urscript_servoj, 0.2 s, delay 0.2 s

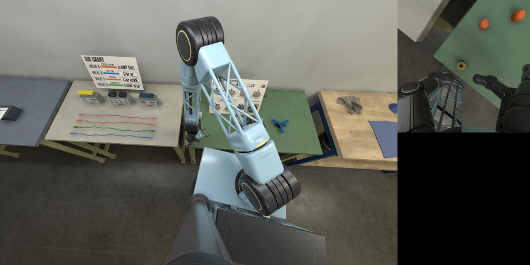R joints -41 62 10 128 45 -12 41, 328 331 52, 0 -1 -100, 78 -63 0, 38, tips 0 -31 158, 30 124 157, 0 29 160, -30 124 157. Torso joints 845. Camera -4 217 1071, 37 9 -92, 23 -97 0
servoj([-0.7198, 1.0739, 0.1699, 2.2366, 0.7771, -0.2179, 0.7156])
rq_move(192)
set_thumb([0.000, -0.031, 0.158])
set_index([0.030, 0.124, 0.157])
set_middle([0.000, 0.029, 0.160])
set_ring([-0.030, 0.124, 0.157])
set_torso([0.845])

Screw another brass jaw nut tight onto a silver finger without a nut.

servoj([-0.7088, 1.1381, 0.2020, 2.2036, 0.7505, -0.2688, 0.7218])
set_thumb([0.000, -0.032, 0.158])
set_index([0.030, 0.124, 0.158])
set_middle([0.000, 0.030, 0.160])
